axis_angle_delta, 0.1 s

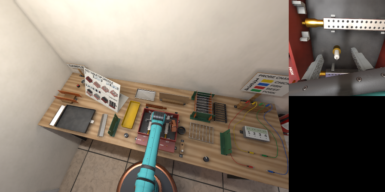R 510 54 920, 0 0 -100, 93 36 0, 69. Base. Camera 200 -20 1957, 46 23 -86, 35 -94 -7

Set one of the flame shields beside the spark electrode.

position: -0.4 1.1 4.2; rotation: 0.00 0.04 1.00 1.5
base: 0.0 0.0 0.0
